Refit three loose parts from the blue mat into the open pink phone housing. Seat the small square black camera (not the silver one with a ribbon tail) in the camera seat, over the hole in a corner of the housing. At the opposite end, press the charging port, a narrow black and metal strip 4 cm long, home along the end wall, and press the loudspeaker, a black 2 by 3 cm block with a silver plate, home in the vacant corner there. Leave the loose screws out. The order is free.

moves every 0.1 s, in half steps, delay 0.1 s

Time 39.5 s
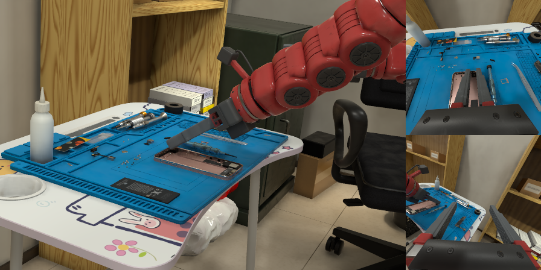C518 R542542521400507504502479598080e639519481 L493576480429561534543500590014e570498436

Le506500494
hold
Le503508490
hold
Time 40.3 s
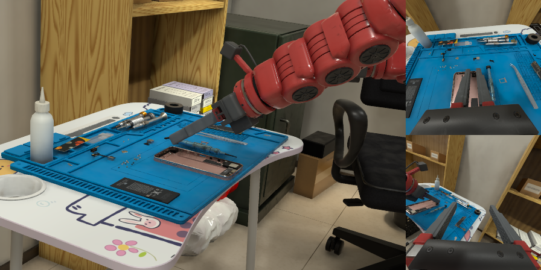C518 R542542521400507504502479598080e639519481 L494574480429561534543500590014e572499434

hold
Le499514486
hold
Le500512484
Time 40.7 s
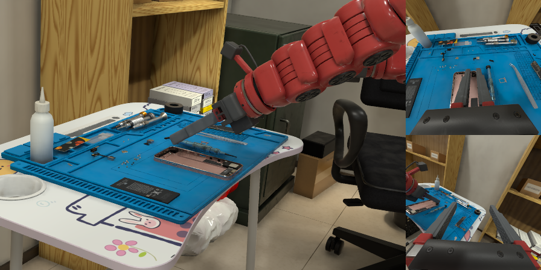C518 R542542521400507504502479598080e639519481 L494574480429561534543500590014e573500432

L503498502500502500500e499514481
Le497514485
Le496516479
L501498498e494516478
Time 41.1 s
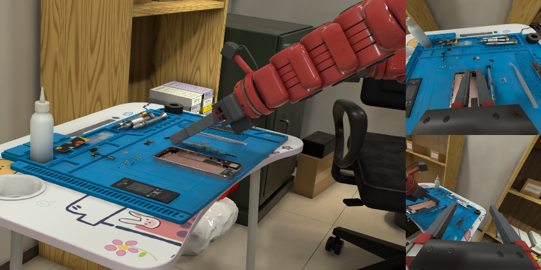C518 R542542521400507504502479598080e639519481 L494574480429561534544500590014e573502430

Le492518474
Le490518473
L503498499e487518474
Le486516473
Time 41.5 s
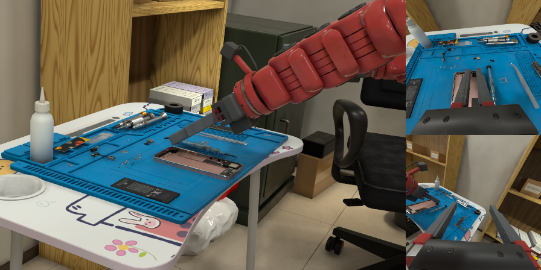C518 R542542521400507504502479598080e639519481 L494574480429561534543500590014e572504427

Le483516474
hold
L501498498e485514482
Le487512486
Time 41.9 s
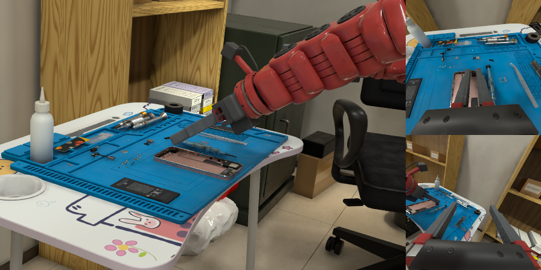C518 R542542521400507504502479598080e639519481 L494574480429561535544500590014e570507423

hold
Le492510490
hold
Le499512495
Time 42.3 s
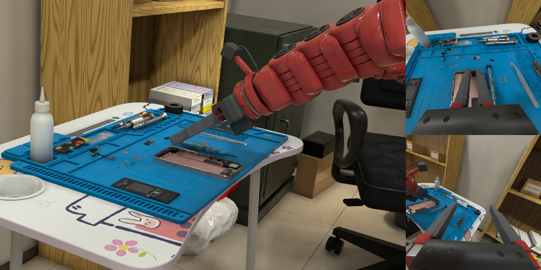C518 R542542521400507504502479598080e639519481 L494575480429561534544500590014e569508421

L504496500500500500540e507514495
L515480497500500500540e536502502
L531454490500500500540e568480510
L557438478503500499540e605460510
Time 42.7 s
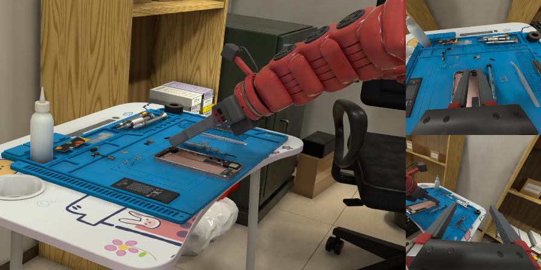C518 R542542521400507504502479598080e639519481 L494574479429562534544500590026e570509420

L578432462502498501540e626450502
L587440447e625456488
L591442444497498501500e618470469
L584448447497498501500e603484458
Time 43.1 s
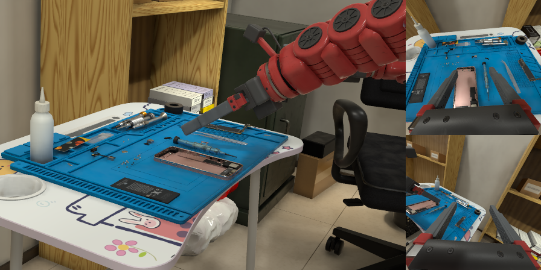C518 R543542521400507504502479598080e639519481 L504565476430561536544499590080e586503421

L574454457e585496454
L556464472e561500464
hold
L515488490
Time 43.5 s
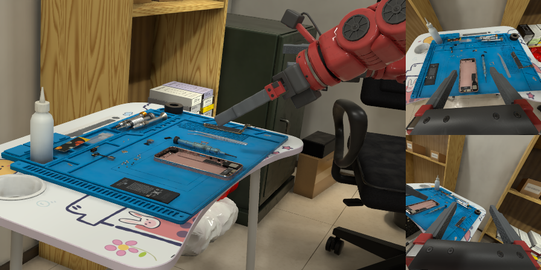C518 R542542521400507504502479598080e639519481 L516558470430562535544499590080e600499415

hold
hold
hold
hold
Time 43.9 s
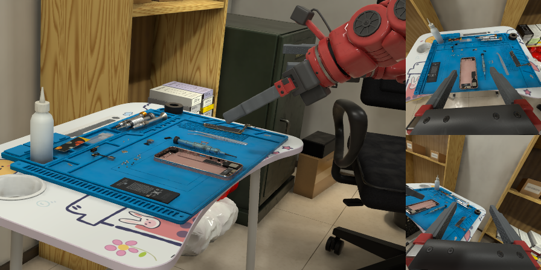C518 R542542521400507504502479598080e639519481 L518557469429562534544500590080e602500414

hold
hold
hold
hold
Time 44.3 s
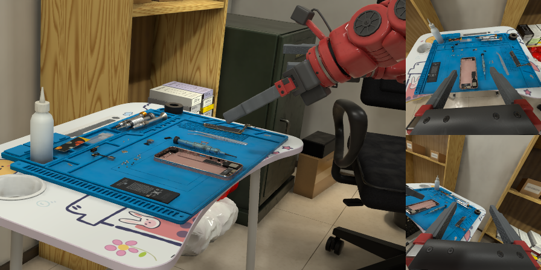C518 R542542521400507504503479598080e639519481 L518557469429562534543500590080e602500414

hold
hold
hold
hold
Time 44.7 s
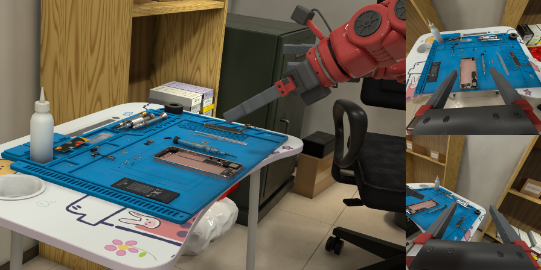C518 R542542521400507504502479598080e639519481 L518557469429562534543500590080e602500414

done
